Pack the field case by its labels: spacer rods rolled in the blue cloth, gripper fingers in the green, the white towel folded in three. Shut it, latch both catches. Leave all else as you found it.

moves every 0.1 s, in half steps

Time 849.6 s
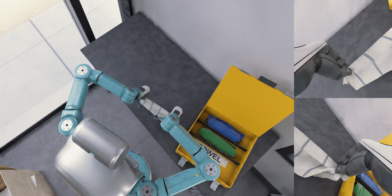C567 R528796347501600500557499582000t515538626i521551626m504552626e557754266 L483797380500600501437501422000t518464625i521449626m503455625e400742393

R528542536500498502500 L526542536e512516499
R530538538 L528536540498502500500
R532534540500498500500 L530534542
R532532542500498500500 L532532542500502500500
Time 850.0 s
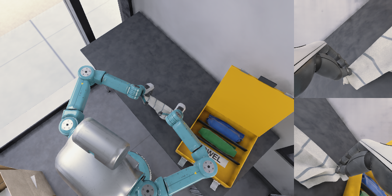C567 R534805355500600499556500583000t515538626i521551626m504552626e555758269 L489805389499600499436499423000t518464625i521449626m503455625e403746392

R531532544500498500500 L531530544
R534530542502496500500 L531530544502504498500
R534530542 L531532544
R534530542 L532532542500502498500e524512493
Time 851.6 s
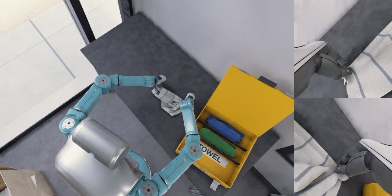C567 R554828381500600500550501586000t515538626i521551626m504552626e542767288 L509828415500600500431500428000t518464625i521449626m503455624e422760385

R500500500
hold
hold
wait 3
Lt500476490i499516493m501503497
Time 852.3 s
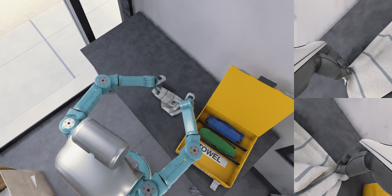C567 R553828381500600500550500586000t515538626i521551626m504552626e542767288 L509827415500600500431500428000t518464625i521449626m503455624e422760385

Lt498492496i500501498m501491500
Lt497505499i502489500m500486501
Lt497509500i503486501m500482502
Lt497510501i503488499m501485501
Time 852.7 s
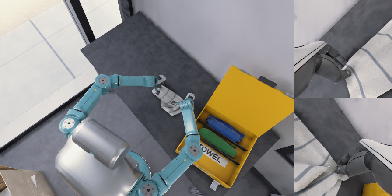C567 R554828381500600500550500586000t515538626i521551626m504552626e542767288 L509828415500600500431500428010t516466624i521440626m504442625e422760385

Li501495499m501492500
Lt500501500m500498500
Li499501500
hold
Lm500501500
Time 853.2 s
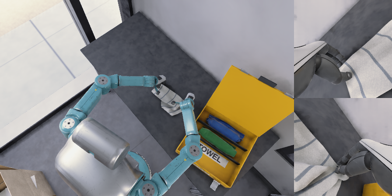C567 R554828381500600500550500586000t515538626i521551626m504552626e542767288 L509828415500600500431500428021t515471624i521435625m504435625e422760385

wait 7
L502500500
hold
hold
hold
hold
L502498496t500503500i500497500m500497500
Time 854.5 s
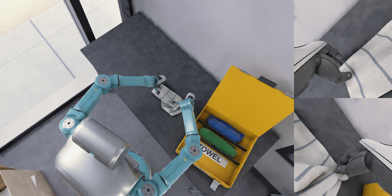C567 R554828381500600500550500586000t515538626i521551626m504552626e542767288 L509828415500600500431500428020t515471624i521435625m504436625e422760385

L506494494
L513492491500502500500
L517492489e512490497
Re504494500 L519494487500502498500e514492497
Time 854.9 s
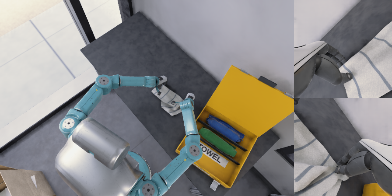C567 R554828381500600500550500586000t515538626i521551626m504552626e542767288 L511826413500600500430500428026t515474624i521433625m504433625e424759384

L519496487500502498500
L517502487500502500500
Rm501489493 L515506487
L513508489500502500500
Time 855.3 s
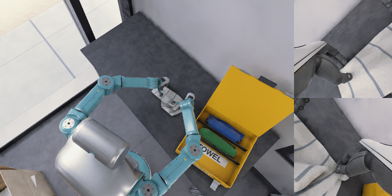C567 R554828381500600500550500586000t515538626i521551626m505552626e542766288 L515826410500600500429500429026t515474624i521432625m504433625e427759383

L511508491
L508508492
L506506496
hold
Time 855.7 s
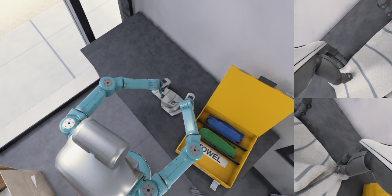C567 R554828381500600500550500586000t516538626i521551626m506552626e542766288 L517828408500600500429500430026t515474624i521432625m504433625e429760381

hold
hold
hold
L502500502t500506500i500495500m500494500
L502500504t500508500i500492500m500492500
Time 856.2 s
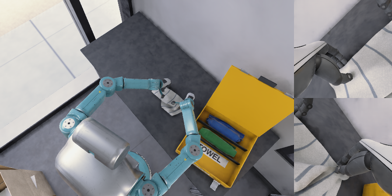C567 R554828381500600500550500586000t516538626i521551626m506552626e542766288 L517828409501600500429500430031t515476624i521430625m504430625e429760381

L504500504
L504498504500502502500
L504498504
L504498506
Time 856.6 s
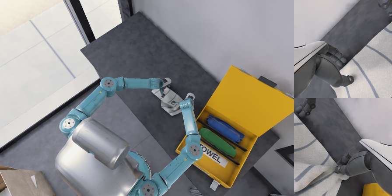C567 R554828381500600500550500586000t516538626i521551626m506552626e542766288 L518828410500600500428500430042t515481624i521425625m504425625e430760380

hold
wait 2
L500502500
L500504502
L502506500
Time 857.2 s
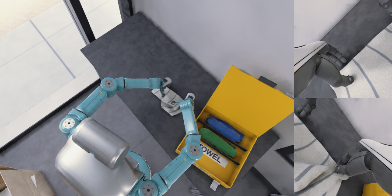C567 R554828381500600500550500586000t516538626i521551626m506552626e542766288 L518828410500600500428500430042t515481624i521425625m504425625e431760380

L502506500500498498500
L500506500
L500506500
hold
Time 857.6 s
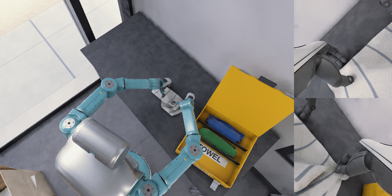C567 R554828381500600500550500586000t516538626i521551626m506552626e542766288 L518829410500600500429500430042t515481624i521425625m504425625e431761380

hold
L500500500
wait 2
L500502500
L500504500
L500506500
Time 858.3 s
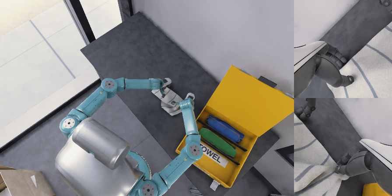C567 R554828381500600500550500586000t516538626i521551626m506552626e542766288 L518830410501600500429500430042t515482624i521425625m504425625e431761380

L500506500
hold
hold
Lt500501501
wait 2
Lt500495500i500504500m500505500
L498506500t500494500
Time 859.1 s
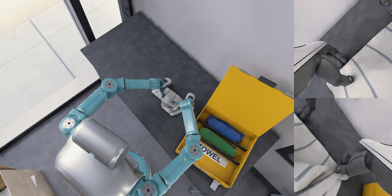C567 R554828381500600500550500586000t516538626i521551626m506552626e542766288 L518830410500600500429500430041t515481625i521425625m504426625e431761379

Li500504500m500505500
L498506500502500500500t501494500i500504500m500505500
Lt500494499i500504500m500505500
Lt500494499i500504500m500505500
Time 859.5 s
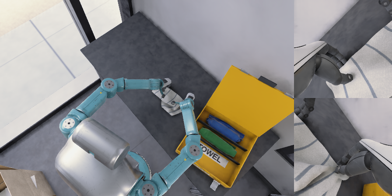C567 R553828381500600500550500586000t516538626i521551626m506552626e542766288 L518830410500600500429500430028t515475624i521431625m504433625e431761380

Lt500494500i500504500m500505500
L500506502i500504500m500505500
Lt501496500i500504500m500505500
Lt501495500i500504500m500505500
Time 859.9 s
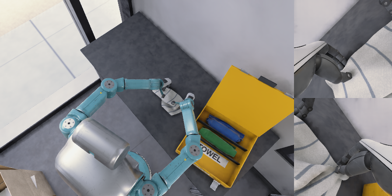C567 R554828381500600500550500586000t516538626i521551626m506552626e542766288 L518829410500600500429500430019t515471625i521436625m504439626e431761380

Lt500494500i500504500m500505500
Li500505500m500506500
Lt500494499i500505500m500506499
L500506502t500493499i500505500m500507499
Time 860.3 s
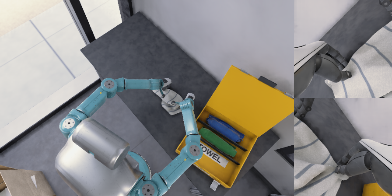C567 R554828381500600500550500586000t516538626i521551626m506552626e542766288 L518829410500600500429501430011t515468625i521441626m504444626e431761380

Lt501497499i500506500m500507499
Li500506499m500507499
L498506500i500507500m500508499
Li500507499
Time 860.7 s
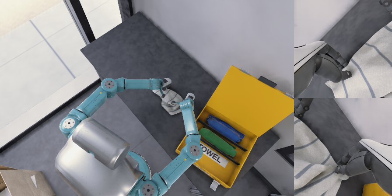C567 R554828381500600500550500586000t516538626i521551626m506552626e542766288 L518829410501600501429501430006t515468625i521445627m503449627e431761380

Li500508499
Lt500492498i500507497m501505497
Lt501480494i499512495m501508496
Lt503470488i498519491m501511493
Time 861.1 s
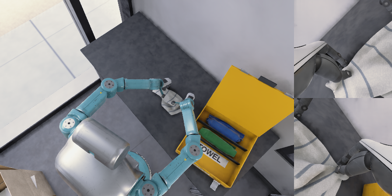C567 R554828381500600500550500586000t516538626i521551626m506552626e542766288 L518829410501600501429501430001t516467624i522449626m504452626e431761380

Lt503468486i497520490m501512493
L498506498
Lt503470487i498520490
L498506498
